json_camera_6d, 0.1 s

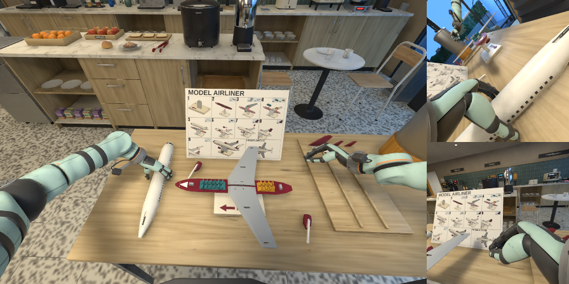R 313 54 597, -76 36 55, 17 -70 69, 0, tips 12 35 104, 19 42 105, 4 41 105. L -220 145 725, 0 70 71, -100 -3 3, 72, tips 13 3 105, 18 -81 105, 4 -82 105. Base. Head 0 42. Camera 633, 0 -70 -71
{"right": {"position": [0.313, 0.054, 0.597], "rotation": [-0.632, -0.620, -0.465, 0.174, -0.698, 0.695], "gripper": 0.000, "thumb": [0.012, 0.035, 0.104], "index": [0.019, 0.042, 0.105], "middle": [0.004, 0.041, 0.105]}, "left": {"position": [-0.220, 0.145, 0.725], "rotation": [-0.045, 0.709, -0.704, -0.999, -0.035, 0.029], "gripper": 0.072, "thumb": [0.013, 0.003, 0.105], "index": [0.018, -0.081, 0.105], "middle": [0.004, -0.082, 0.105]}, "base": [0.000, 0.000, 0.000], "head": [0.000, 0.733]}

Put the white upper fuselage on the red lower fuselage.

{"right": {"position": [0.313, 0.054, 0.597], "rotation": [-0.632, -0.620, -0.465, 0.174, -0.697, 0.695], "gripper": 0.000, "thumb": [0.012, 0.037, 0.103], "index": [0.018, 0.040, 0.104], "middle": [0.004, 0.040, 0.104]}, "left": {"position": [-0.220, 0.145, 0.725], "rotation": [-0.045, 0.710, -0.703, -0.999, -0.035, 0.029], "gripper": 0.066, "thumb": [0.013, -0.001, 0.105], "index": [0.018, -0.076, 0.105], "middle": [0.004, -0.077, 0.105]}, "base": [0.000, 0.000, 0.000], "head": [0.000, 0.732]}
